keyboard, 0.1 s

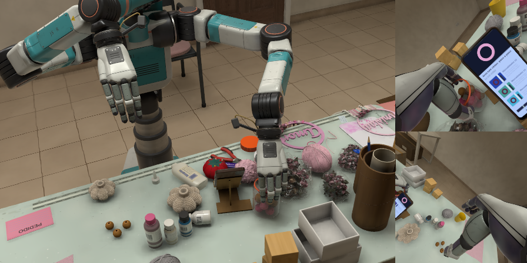R -192 500 814, 0 100 0, 33 0 -94, 93, tips 15 -10 122, 21 103 119, 4 105 123, -13 105 119, -28 101 98. L 117 791 812, 0 100 0, 4 0 100, 65, tips 16 -7 122, 21 -85 123, 3 -88 123, -13 -82 120, -28 -83 106. Camera 876, -5 59 81, 100 8 0

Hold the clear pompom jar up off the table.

R> d2 f4 w2 i1 l2 L> r8 x15
